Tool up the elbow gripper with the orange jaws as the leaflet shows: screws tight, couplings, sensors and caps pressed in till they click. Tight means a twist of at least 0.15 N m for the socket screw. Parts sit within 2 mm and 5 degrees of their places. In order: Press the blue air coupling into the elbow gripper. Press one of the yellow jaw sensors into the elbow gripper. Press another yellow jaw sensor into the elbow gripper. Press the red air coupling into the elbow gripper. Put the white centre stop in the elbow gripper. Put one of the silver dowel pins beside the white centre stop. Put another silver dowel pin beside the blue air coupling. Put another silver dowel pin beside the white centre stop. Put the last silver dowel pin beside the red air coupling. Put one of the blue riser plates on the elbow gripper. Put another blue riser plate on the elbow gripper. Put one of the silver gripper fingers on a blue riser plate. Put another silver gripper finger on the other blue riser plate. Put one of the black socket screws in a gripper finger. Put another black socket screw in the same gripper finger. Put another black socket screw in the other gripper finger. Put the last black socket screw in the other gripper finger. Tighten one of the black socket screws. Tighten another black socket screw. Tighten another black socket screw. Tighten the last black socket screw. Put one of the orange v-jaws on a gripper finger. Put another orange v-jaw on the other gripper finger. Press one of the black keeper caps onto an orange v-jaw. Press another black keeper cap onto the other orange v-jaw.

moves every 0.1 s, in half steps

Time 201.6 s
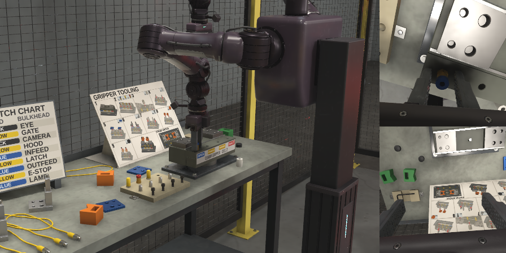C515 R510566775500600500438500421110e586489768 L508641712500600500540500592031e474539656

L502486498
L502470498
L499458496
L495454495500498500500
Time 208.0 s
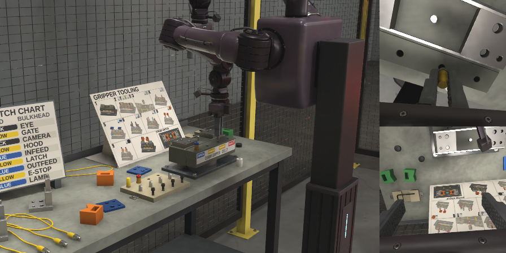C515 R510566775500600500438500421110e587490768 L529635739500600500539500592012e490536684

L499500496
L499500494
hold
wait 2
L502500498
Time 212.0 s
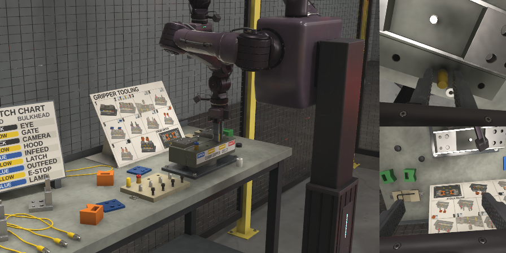C515 R510566775500600500438500421110e587490768 L529640739500600500539500592027e490539685

L497456495
L492454489500498500503
L478464474500494500500
L456478456500488500500
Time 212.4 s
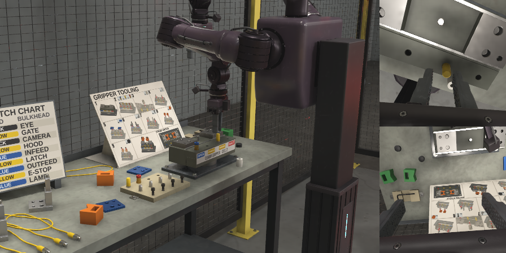C515 R510566775500600500438500421110e587490768 L527632737500600500538500592027e487534681

L436490440500482500500
L421498427500476500500
L416502422500470500500e455496403
L416506420500468500500e465496403
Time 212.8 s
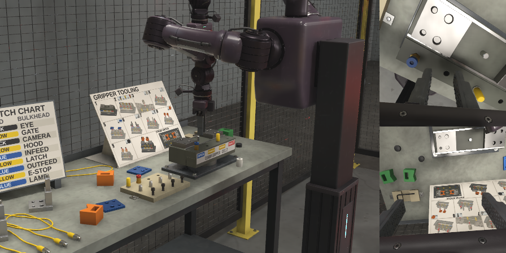C515 R510566775500600500438500421110e587490768 L510630722500600500520500598030e477533662

L418508421498466500500
L420510423498464500500
L421510425500462500500
L421512425500460500500
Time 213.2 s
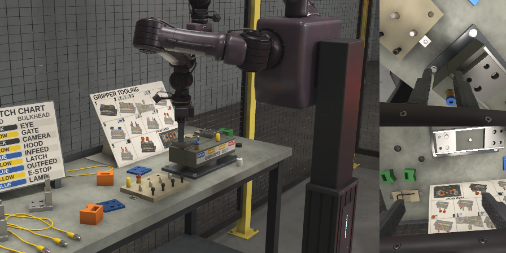C515 R510566775500600500438500421110e587490768 L491632704500600500492500600030e472534639

L421514425500460500500e501508418
L421516425500462500500e506506423
L419516425500464500500
L419520425498466500500
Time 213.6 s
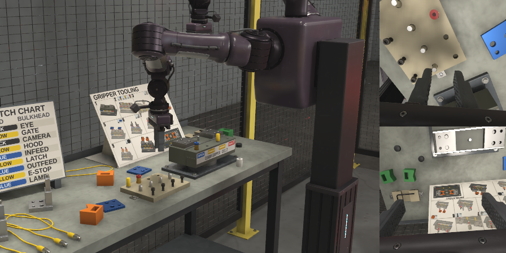C515 R510566775500600500438500421110e587490768 L475635690501600501466500594030e473536620

L423524426498468500500
L426526430498472502500
L436530440500478502500
L449534451500484502500e505508485
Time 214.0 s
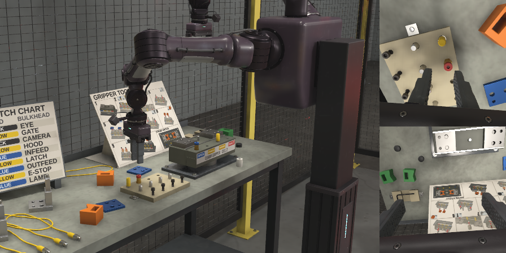C515 R510566775500600500438500421110e587490768 L456642672501600500444500583030e476540609

L464532467498488502500
L482526481
L494520491500498500500
L500508498
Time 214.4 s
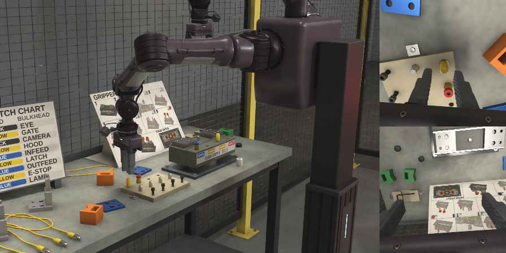C515 R510566775500600500438500421110e587490768 L450649667500600500439500580030e476541609

hold
hold
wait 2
L504498501
L505498503
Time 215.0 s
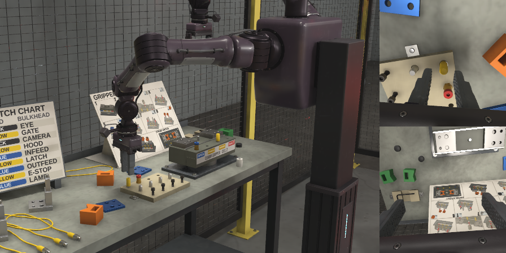C515 R510566775500600500438500421110e587490767 L450649667500600500439500580030e476542609

hold
L504496501
hold
hold
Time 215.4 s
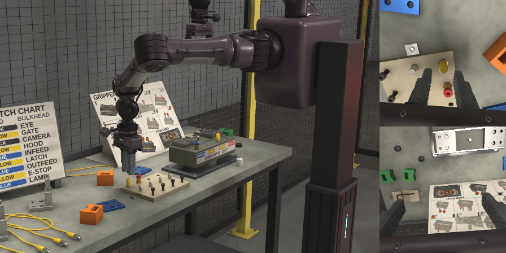C515 R510566775500600500438500421110e587490767 L451649668500600500440500580030e476542609

Re493494504 L502514502e493498518
L502530502
L504538501
L504538501e498532511
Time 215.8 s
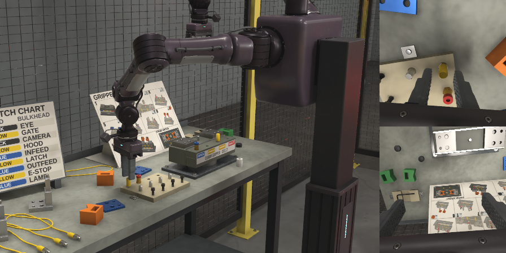C515 R510566775500600500438500421110e586489768 L451655668501600500439501580030e475543612

L502530502500502502500e499526506
L504522499
L504510499
hold
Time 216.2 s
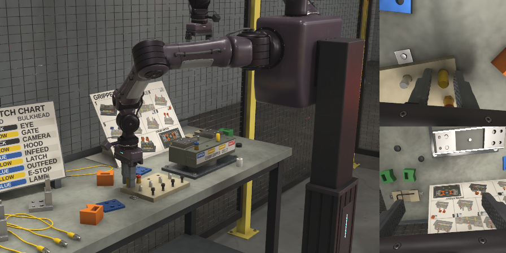C515 R510566775500600500438500421110e587489768 L451660668500600500440500580030e475547613

hold
L502496502500498500469
hold
hold
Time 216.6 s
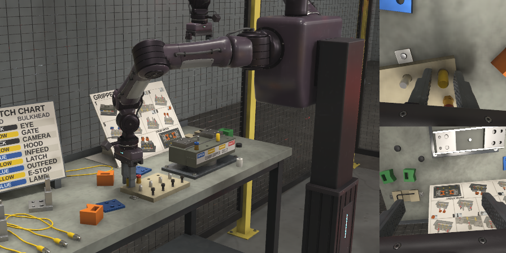C515 R510566775500600500438500421110e587489768 L451660668500600500439500580029e475547613

L502498500
hold
hold
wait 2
L502480502
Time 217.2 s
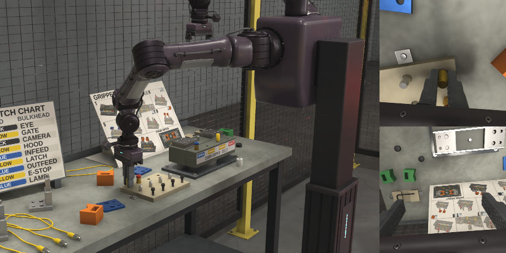C515 R510566775500600500438500421110e587489768 L451660668500600500439500580012e475547613

L504458501500502500500
L514436507500508500500
L524422517500514502500
L542420534500522500500
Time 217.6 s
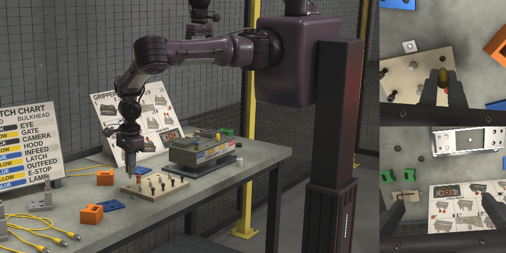C515 R510566775500600500438500421110e587489768 L452650669500600500443500582012e476542609

L561426548500528500500e494474522
L572440559498532500500e488474539
L577452564498534500500e485478546
L579462567500536498500e485484554
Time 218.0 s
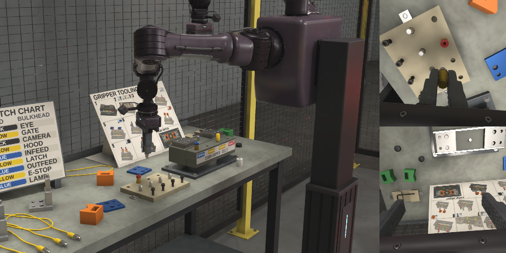C515 R510566775500600500438500421110e587489768 L467634682499600500466500594012e475537614

L581470567500538498500e485486564
L581476567500538500500e487484572
L583480566500538500500e491476584
L584482568500538498500e497470593
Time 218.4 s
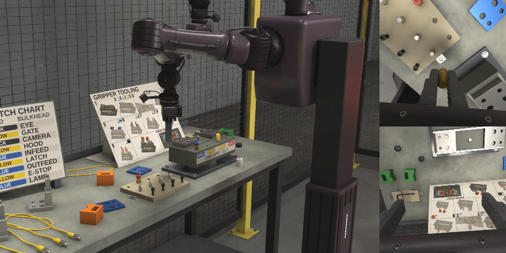C515 R510566775500600500438500421110e586489768 L485628697499600500494500600012e472533630

L584486568500538498500e504476597
L584490570502536500500
L584494568502534500500
L581502565500530500500
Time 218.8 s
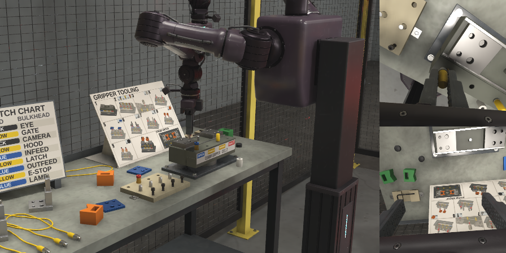C515 R510566775500600500438500421110e586489768 L503626713500600500522500597012e474529651

L574510560500526500500
L559522549500520500500
L544532536502514500500e522516557
L526534519502508500500
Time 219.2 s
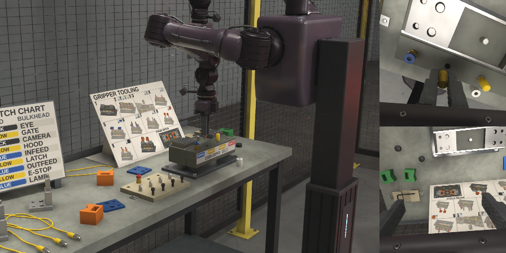C515 R510566775500600500438500421110e587489768 L517631724500600499538501593012e479532668

L511528506
L504514499
hold
hold
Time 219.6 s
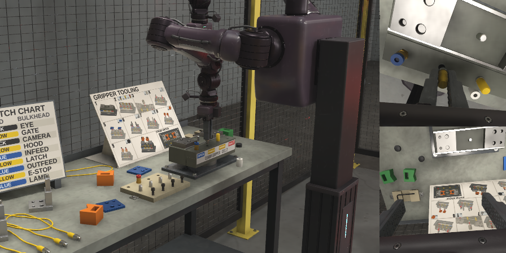C515 R510566775500600500438500421110e587489768 L518635725500600500539500592012e480534671

hold
hold
hold
L499500496
hold
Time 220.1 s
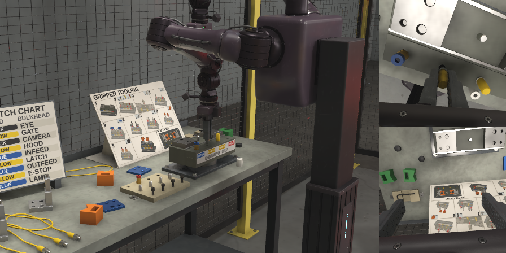C515 R510566775500600500438500421110e587489768 L518635725500600500539500592012e480534670

L499500496
hold
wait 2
L504500497
L504504497
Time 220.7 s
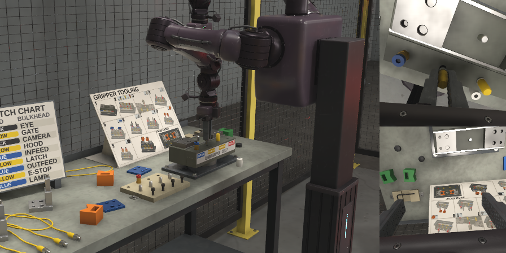C515 R510566775500600500438500421110e587489768 L518636725500600500539500592012e480534670

L504508497
L502510498
L500508498
L502508498
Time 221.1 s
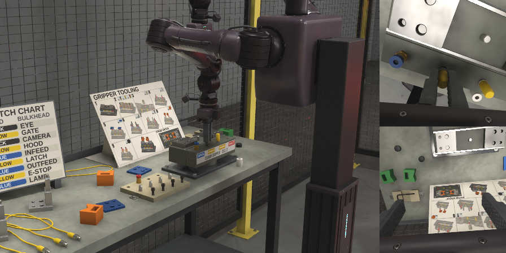C515 R510566775500600500438500421110e587489768 L518638725500600500539500592012e480536670

L502508498
L502508498
L502508498
L502508498
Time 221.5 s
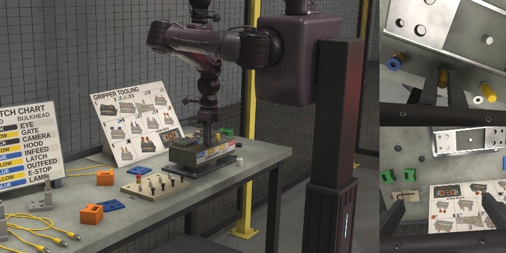C515 R510566775500600500438500421110e587489768 L518640725500600500539500592012e480537671

L502508498
L502510498
L502514498
L502518498
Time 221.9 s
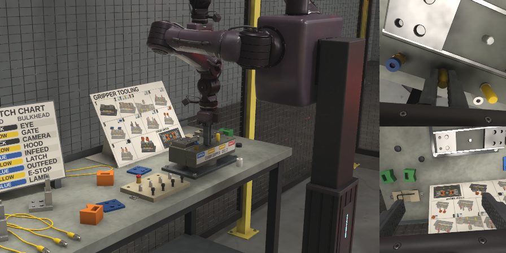C515 R510566775500600500438500421110e586489768 L518640725500600500539500592012e480537671

L502520498
hold
L500500500
L502500498
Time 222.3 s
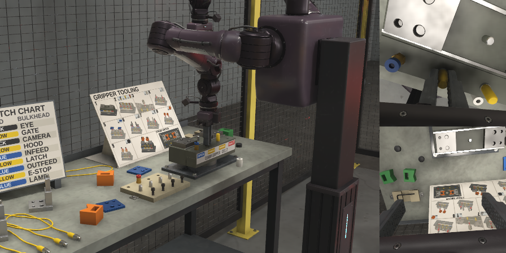C515 R510566775500600500438500421110e586489768 L518640725500600500539500592012e480538671

hold
hold
hold
hold
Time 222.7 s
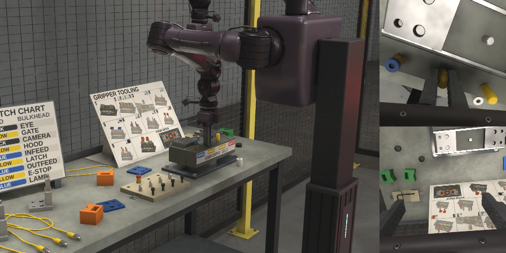C515 R510566775500600500438500421110e587489768 L518640725500600500539500592012e480538671

L502500498500500500516
hold
hold
hold
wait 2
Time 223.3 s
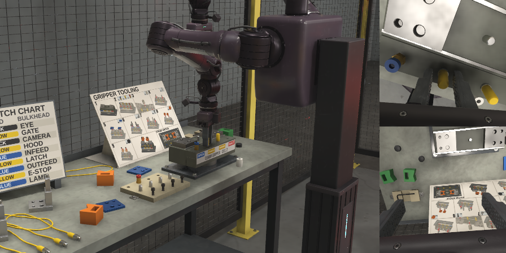C515 R510566775500600500438500421110e587489768 L518641725500600500539500592028e480538671

L502494500
L502476498
L502460498500500500506
L497454495
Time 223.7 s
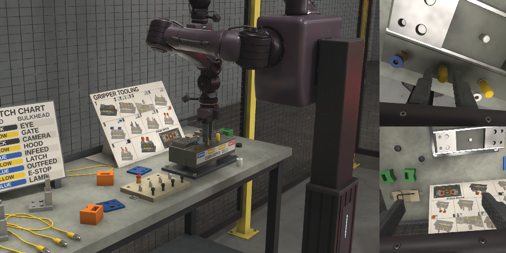C515 R510566775500600500438500421110e587489768 L518636725500600500539500592028e480535670

L487458486500498500500
L467472470500492500500
L445486454500484500500
L428498439500478500500
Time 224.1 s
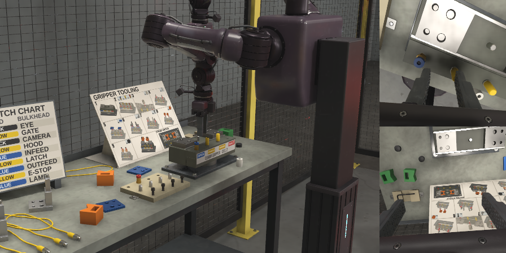C515 R510566775500600500438500421110e587489768 L511630719500600500533500594034e476532660

L418506431500472500500e478496413
L413510428500466500500
L416512430500462500500
L416516430498462500500
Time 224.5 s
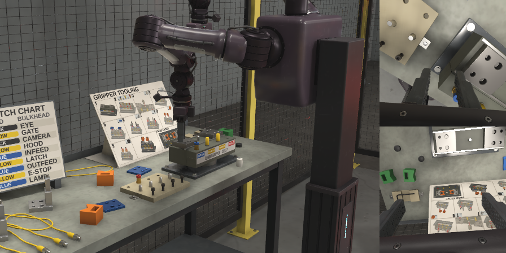C515 R510566775500600500438500421110e587489768 L492632704500600501508499600034e472532639

L416518432498462500500
L419522433500462500500
L419526433500464502500e507510437
L421530437498468502500
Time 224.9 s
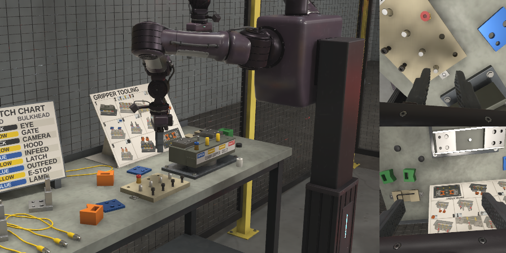C515 R510566775500600500438500421110e587489768 L473637689500600500479500598034e473535622

L431534443498474502500
L445538454500480500500
L460538465500486500500
L477536480500492502500
